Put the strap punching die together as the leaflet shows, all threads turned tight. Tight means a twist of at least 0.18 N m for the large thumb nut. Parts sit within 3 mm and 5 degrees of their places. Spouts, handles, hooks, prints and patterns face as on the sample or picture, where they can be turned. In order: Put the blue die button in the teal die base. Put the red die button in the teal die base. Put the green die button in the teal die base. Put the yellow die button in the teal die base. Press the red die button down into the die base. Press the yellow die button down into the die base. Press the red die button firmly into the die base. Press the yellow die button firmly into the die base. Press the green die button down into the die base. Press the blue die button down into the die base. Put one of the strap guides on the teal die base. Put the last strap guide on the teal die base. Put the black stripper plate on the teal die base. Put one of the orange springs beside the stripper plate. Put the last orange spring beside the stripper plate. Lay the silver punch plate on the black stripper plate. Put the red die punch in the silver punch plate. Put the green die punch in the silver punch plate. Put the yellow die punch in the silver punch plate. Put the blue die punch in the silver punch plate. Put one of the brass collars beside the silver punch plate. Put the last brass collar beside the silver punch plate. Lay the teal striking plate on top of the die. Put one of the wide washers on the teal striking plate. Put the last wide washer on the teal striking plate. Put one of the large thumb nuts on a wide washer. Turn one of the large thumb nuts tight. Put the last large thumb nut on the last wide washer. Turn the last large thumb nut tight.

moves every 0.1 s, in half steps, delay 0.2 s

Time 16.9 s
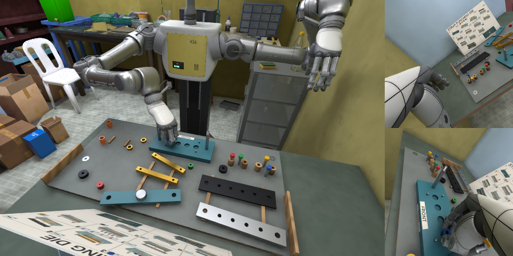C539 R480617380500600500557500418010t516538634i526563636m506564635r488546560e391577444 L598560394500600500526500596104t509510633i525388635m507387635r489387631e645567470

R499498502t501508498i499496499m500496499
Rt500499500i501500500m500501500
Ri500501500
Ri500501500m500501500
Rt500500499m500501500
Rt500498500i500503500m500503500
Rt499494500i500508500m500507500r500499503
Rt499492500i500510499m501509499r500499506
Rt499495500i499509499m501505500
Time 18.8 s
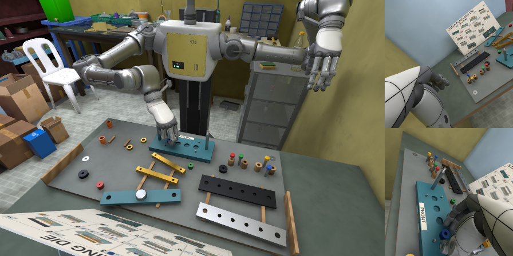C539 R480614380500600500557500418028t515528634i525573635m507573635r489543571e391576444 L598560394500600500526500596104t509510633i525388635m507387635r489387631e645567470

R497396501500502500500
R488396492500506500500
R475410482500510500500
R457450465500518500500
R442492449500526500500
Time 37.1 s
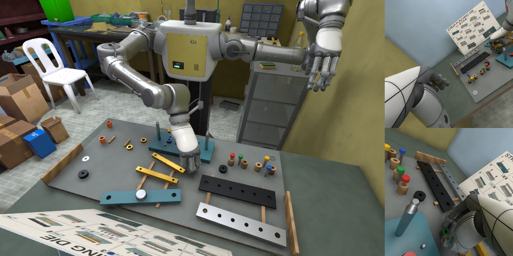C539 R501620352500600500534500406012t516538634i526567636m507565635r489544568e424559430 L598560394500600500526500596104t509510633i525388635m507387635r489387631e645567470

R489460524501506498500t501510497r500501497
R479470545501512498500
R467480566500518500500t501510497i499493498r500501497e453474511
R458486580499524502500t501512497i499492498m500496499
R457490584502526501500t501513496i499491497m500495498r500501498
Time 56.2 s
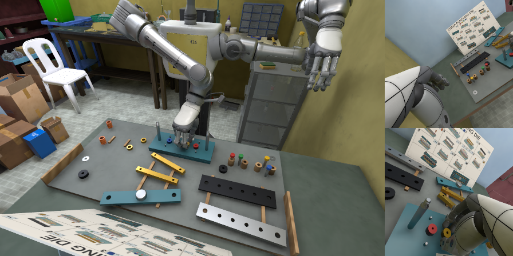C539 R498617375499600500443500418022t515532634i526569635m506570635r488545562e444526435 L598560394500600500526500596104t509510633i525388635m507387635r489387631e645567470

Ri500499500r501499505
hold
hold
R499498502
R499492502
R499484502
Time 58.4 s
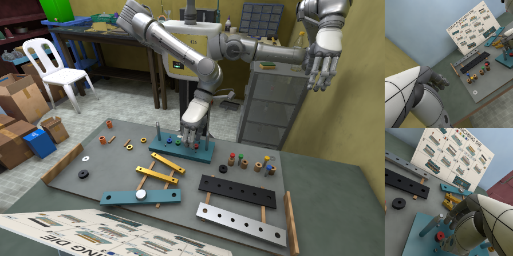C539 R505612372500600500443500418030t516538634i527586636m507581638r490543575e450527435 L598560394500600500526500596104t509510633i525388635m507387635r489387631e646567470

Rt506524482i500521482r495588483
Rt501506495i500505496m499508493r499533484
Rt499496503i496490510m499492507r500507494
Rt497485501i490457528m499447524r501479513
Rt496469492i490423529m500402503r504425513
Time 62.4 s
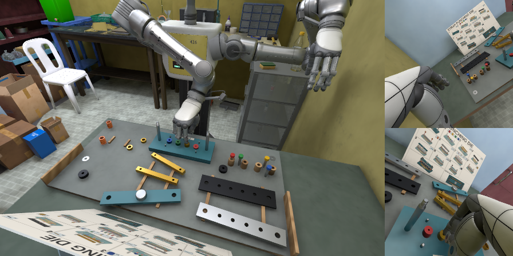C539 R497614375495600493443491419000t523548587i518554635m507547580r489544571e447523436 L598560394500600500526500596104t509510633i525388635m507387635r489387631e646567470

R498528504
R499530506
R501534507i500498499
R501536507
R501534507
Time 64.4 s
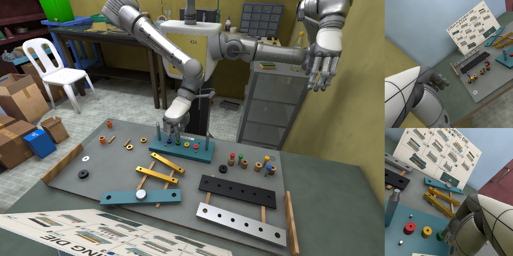C539 R488613378495600493443491419000t522547587i519549634m507547580r489544571e439520437 L598560394500600500526500596104t509510633i525388635m507387635r489387631e646567470

R549490490
R571488485
R576490483
R556502489
R529514496
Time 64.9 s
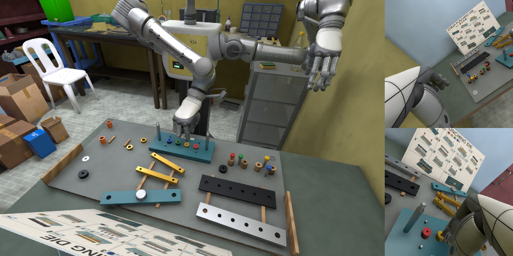C539 R499612375495600493442491419000t522547587i519549634m507547580r489544571e447522436 L598560394500600500526500596104t509510633i525388635m507387635r489387631e645567470

R509516500
R501514503
R498516504
R498518504
R498526504i500502501
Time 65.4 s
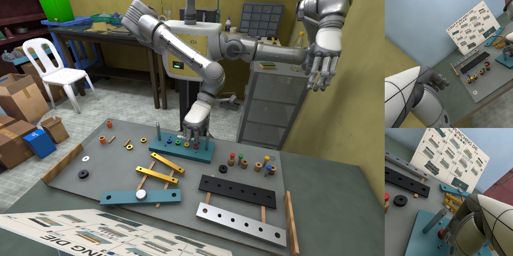C539 R505615373495600493442491419000t522547587i519549633m507547580r489544571e454527436 L598560394500600500526500596104t509510633i525388635m507387635r489387631e645567470

R499532502i499504502
Ri499507502
hold
R501518503
R501506503i498510503
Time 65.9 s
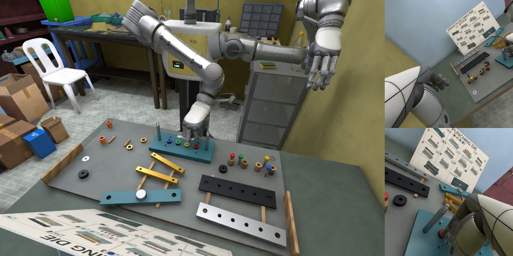C539 R505616374495600492442490419000t522547587i519547633m507547580r489544571e455528435 L598560395500600500526500596104t509510633i525388635m507387635r489387631e645567470

R499496502i498510503
R496486503i498510503
R484480506i499507502
R471480511i500501500
R463484514i500499500e476478504
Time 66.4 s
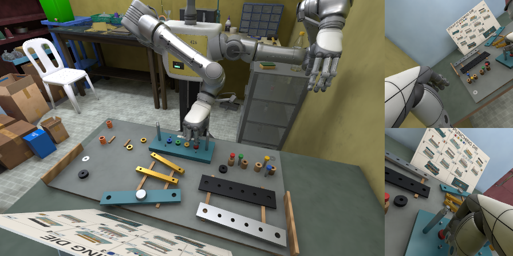C539 R506615373495600493443491419000t522547587i518553635m507547580r489544571e454527436 L598560393500600500526500596104t509510633i525388635m507387635r489387631e646567470

R461490513
R473502510i500501500
R486512507
R494514504
R496514503i500499500
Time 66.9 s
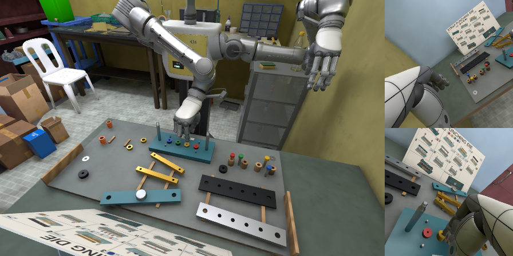C539 R497613376495600493443491419000t522548587i519552634m507547580r489544571e447522437 L598560394500600500526500596104t509510633i525388635m507387635r489387631e646567470

R498516504i500498499
R498518504i500499500
R500528504
R500534504i500499500
R500534504i499504501
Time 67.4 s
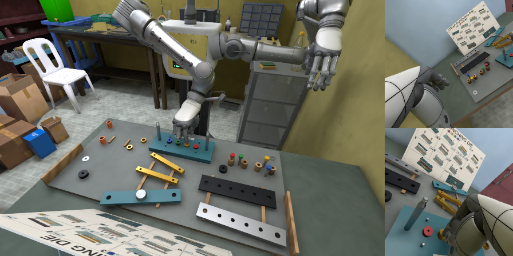C539 R497615375495600492442490419000t523548587i519549634m507547580r489544571e447523436 L598560394500600500526500596104t509510633i525388635m507387635r489387631e645567470

R502532505
R502522505i499504501
R500508504i499507502
R500498504
R497486505i499507503
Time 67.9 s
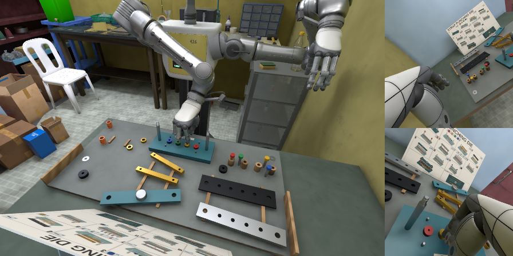C539 R497615376495600492442490419000t522547587i519548633m507547580r489544571e448524436 L598560394500600500526500596104t509510633i525388635m507387635r489387631e645567470

R486480507i499506502
R471480511i499502501
R461486513i500499500
R459490512i500497499
R472500509
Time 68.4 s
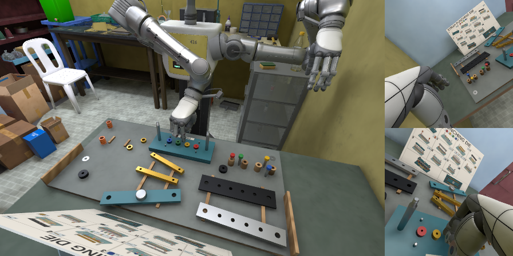C539 R493612377495600493443491419000t522548587i518554635m507547580r489544571e444521437 L598560394500600500526500596104t509510633i525388635m507387635r489387631e646567470

R487510505
R496510503
hold
hold
hold
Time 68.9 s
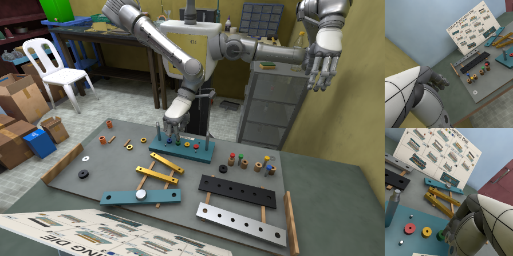C539 R488613378495600493443491419000t523548587i519551634m507547580r489544571e440520437 L598560394500600500526500596104t509510633i525388635m507387635r489387631e646567470

R511496501
R524492496
R534492494
R536494495
R525502498
R511512501
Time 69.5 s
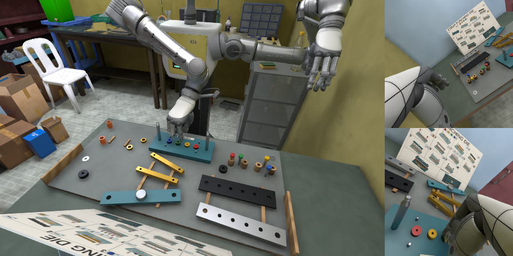C539 R493612377495600493442491419000t523548587i519551634m507547580r489544571e443520437 L598560394500600500526500596104t509510633i525388635m507387635r489387631e645567470

R502516501
R499514502
R497514501
R498520504
R498528504i500501500
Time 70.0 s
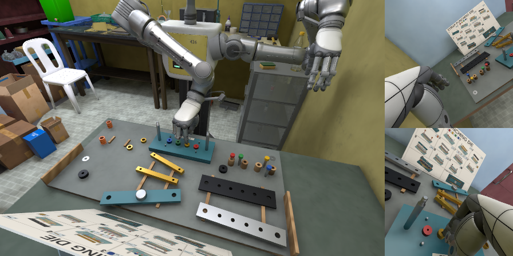C539 R496615376495600493442491419000t523548587i519551634m507547580r489544571e447523436 L598560394500600500526500596104t509510633i525388635m507387635r489387631e645567470

R500536504
R500536504i500503501
hold
R504524506i499505502
R504512506
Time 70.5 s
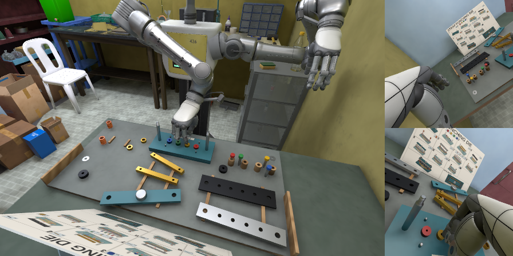C539 R496615375495599491442490419000t523548587i519548633m507547580r489544571e447524436 L598560394500600500526500596104t509510633i525388635m507387635r489387631e645567470

R503500504i499505502
R500488504i499505502
R488482508
R473480512i500501500
R461484513i500499500
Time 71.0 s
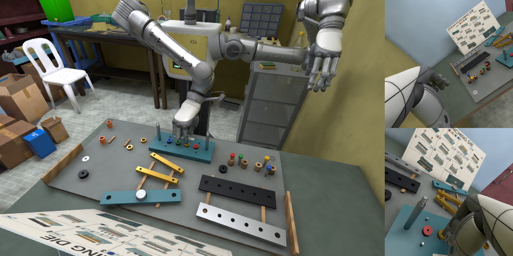C539 R497615376495600493443491419000t523548587i518553635m507547580r489544571e447523436 L598560393500600500526500596104t509510633i525388635m507387635r489387631e646567470

R459488512i500498500
R472500509
R487512505
R496516503
R499514502
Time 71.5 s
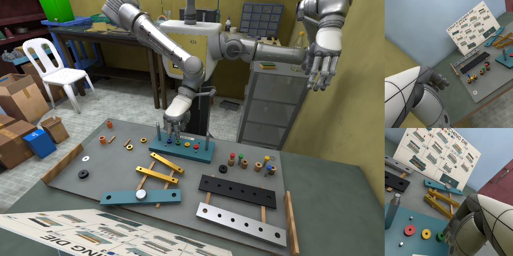C539 R488612378495600493443491419000t523548587i519552635m507547580r489544571e439519437 L598560394500600500526500596104t509510633i525388635m507387635r489387631e646567470

R498512504
R498516504
R498522504i500502501
R498526504
R500530504
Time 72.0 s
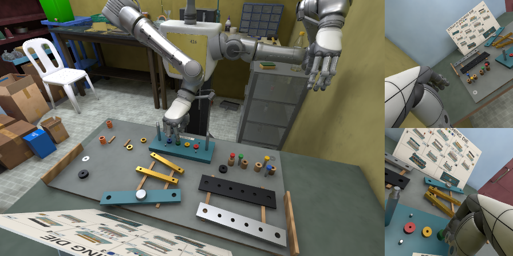C539 R488615378495600492442491419000t522548587i519551634m507547580r489544571e439521436 L598560394500600500526500596104t509510633i525388635m507387635r489387631e646567470

R502536505i499503501
R502536505i499504501
Ri499506502
R500522504i499506502
R500510504i498508503
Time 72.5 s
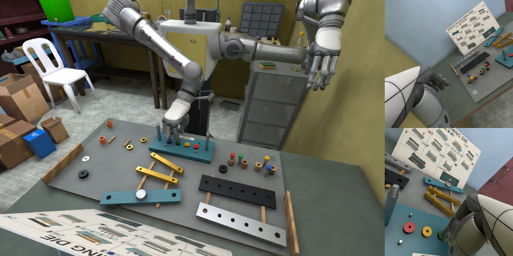C539 R488615378495599491442490419000t522548587i519548633m507547580r489544571e440522436 L598560395500600500526500596104t509510633i525388635m507387635r489387631e645567470

R501498503i499506502
R500488504i499507502
R498486504
Ri500501500
Ri500497499
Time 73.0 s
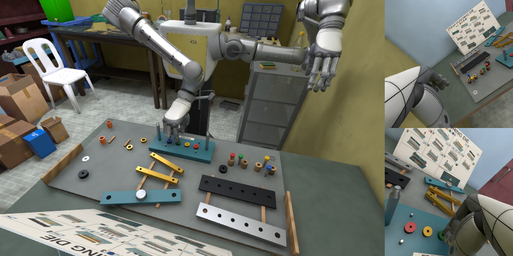C539 R488615378495600493442491419000t522548587i518554635m507547580r489544571e439521437 L598560393500600500526500596104t509510633i525388635m507387635r489387631e646567470

Ri501496499
hold
hold
R499500502
hold
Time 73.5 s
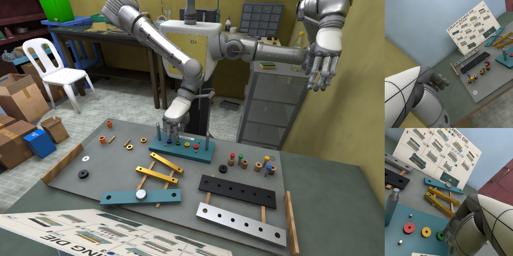C539 R488614378495600493443491419000t523548587i519552634m507547580r489544571e439520437 L598560394500600500526500596104t509510633i525388635m507387635r489387631e646567470

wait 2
R496498505502492501500
R492496503501482503500
R489494504501474503500
R487494505503468504500
R487494505503466504500
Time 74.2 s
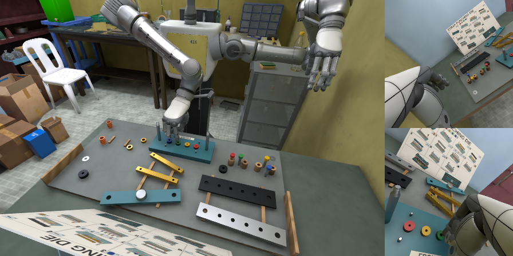C539 R487614378494600493448491415000t523548587i519551634m507547580r489544571e437519437 L598560394500600500526500596104t509510633i525388635m507387635r489387631e645567470

R487494505503464504500e467490509
R487494505504464502500
R485492504503464504500
R484492506503466504500
R486494507505466504500
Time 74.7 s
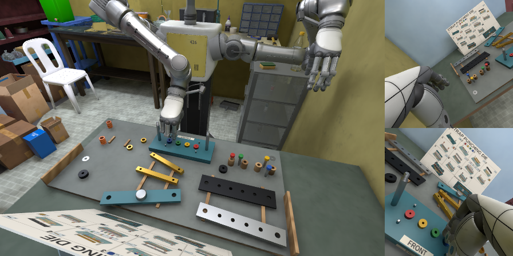C539 R484613378493600494477493403000t523548587i519551634m507547580r489544571e428516439 L598560394500600500526500596104t509510633i525388635m507387635r489387631e645567470

R487494505505466504500
R487494505504466502500
R487494505504466502500
R488496503504470502500
R490508502502480501500
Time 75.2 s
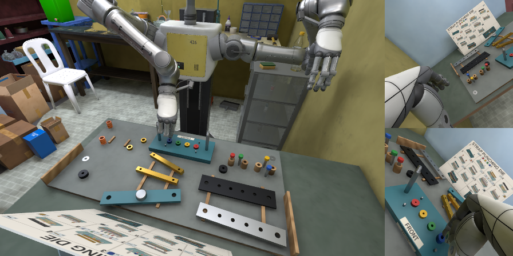C539 R481611379491599495510496401000t523548587i519551634m507547580r489544571e417516442 L598560394500600500526500596104t509510633i525388635m507387635r489387631e646567470

R495516502500488500500
R498512504
R498504504
hold
hold
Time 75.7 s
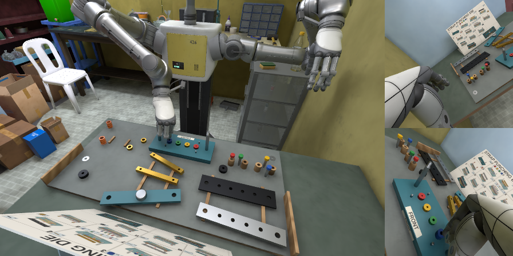C539 R479613379490599495527497404000t523548587i519551634m507547580r489544571e411518442 L598560394500600500526500596104t509510633i525388635m507387635r489387631e646567470

hold
R499500502
R501504503
R501510503
R499514502
R500520504
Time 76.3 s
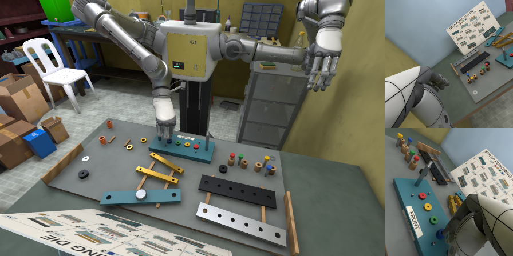C539 R479614379490599495526497404000t523548587i519551634m507547580r489544571e411518442 L598560394500600500526500596104t509510633i525388635m507387635r489387631e645567470

R497524505i499501500
R497530505
R499532506
R501536507i499502501
R500536509
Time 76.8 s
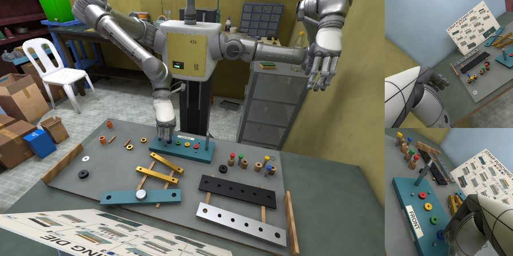C539 R479615379491599493526496404000t523548587i519548633m507547580r489544571e412520442 L598560394500600500526500596104t509510633i525388635m507387635r489387631e645567470

R500534509
R500524509i498507502e510506493
R498512508
R499500506
R501488503502500501500i499506502
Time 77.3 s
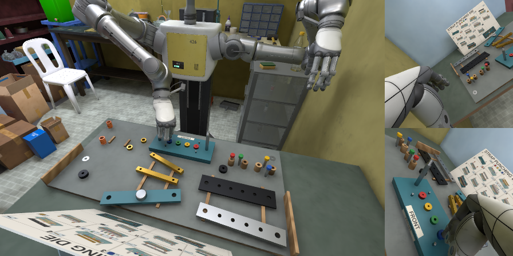C539 R479615379491599494526496404000t522547587i519548633m507547580r489544571e412520441 L598560394500600500526500596104t509510633i525388635m507387635r489387631e645567470

R505478494502506496500i499507502
R512472484503510493500i499504501
R518470475505514489500i500501501
R520472472506516487500
R515488478504512491500i500501500
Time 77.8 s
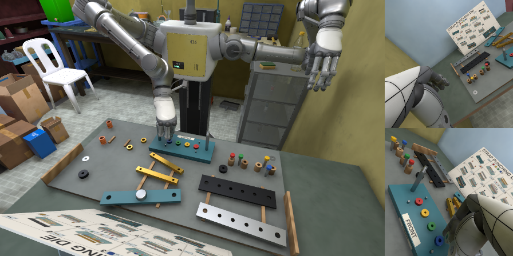C539 R481611376494600497521499402000t522548587i519551634m507547580r489544571e413518442 L598560394500600500526500596104t509510633i525388635m507387635r489387631e646567471

R508506488501506494500
R504508497i500499500
hold
R498500504
R498500504500502500500
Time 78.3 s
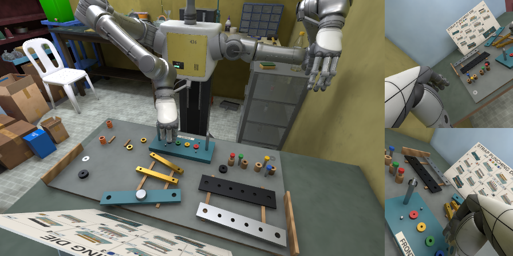C539 R485610372500600500514500401000t523548587i519552635m507547580r489544571e414521440 L598560394500600500526500596104t509510633i525388635m507387635r489387631e646567470

hold
R499498502500500500500
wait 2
Ri500501500
Rt499500508i499510503m500500504
Rt496492531i498526505m499503523
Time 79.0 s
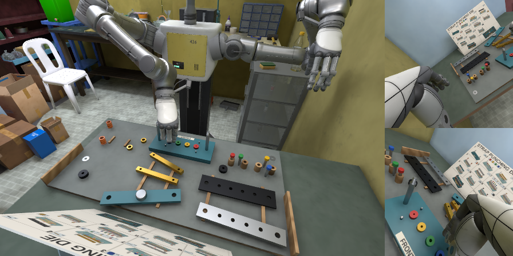C539 R485610372500600500513500401000t523548587i519551634m507547580r489544571e415521440 L598560394500600500526500596104t509510633i525388635m507387635r489387631e645567470

Rt490467546i500547504m499526545
Rt488448537i504546500m500550547
Rt491453517i508535496m500561531
Rt495470501i506520496m501538510
Ri504510497m501521501
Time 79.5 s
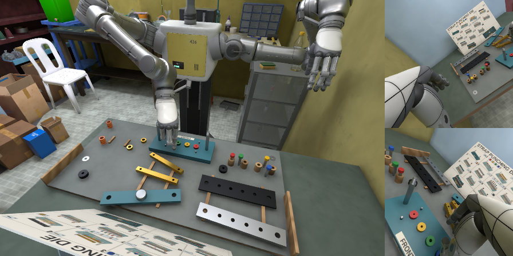C539 R485610372500600500513500401044t514520632i519592639m505569625r489544571e415521440 L598560394500600500526500596104t509510633i525388635m507387635r489387631e645567470

Rt499495499
Rt500503500i501501499m501497500
R495498496500502500500t501507500i501499499m500490500
R493498490500506500500t502510500i500496499m500488500
R492500488500508500500t502510500i500495499m500489500
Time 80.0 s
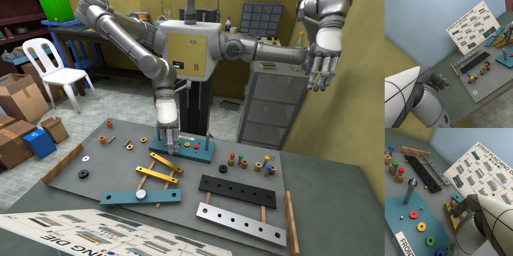C539 R485610372500600500513500401102t509491633i525607636m507611635r489544571e415521440 L598560394500600500526500596104t509510633i525388635m507387635r489387631e645567470

R493500486500508500500t502510500m500490500
R491500482498510499500t502511500i500495499m500489500
R489498477498512499500t502511500i500493499m500489500
R488498473500512500500t502511500i500490499m500489500
R488500470499514502500t502511501i500490500m500489500
